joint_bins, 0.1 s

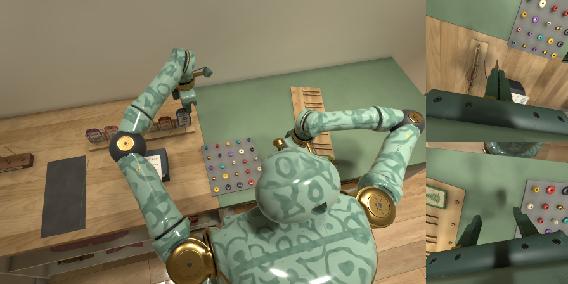R joints 114 56 -96 135 128 -99 -86, 387 -188 93, -2 9 -100, -26 96 9, 62. L joints 122 22 -94 68 -115 123 -84, 602 139 213, -5 -3 -100, -100 -2 5, 1. Torso joints 204. Base. Camera 28 221 964, 48 -15 -86, -26 -97 2

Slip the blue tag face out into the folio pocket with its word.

126 135 127 127 134 113 99 136 129 126 127 125 128 128 124 0 128 128 128 128
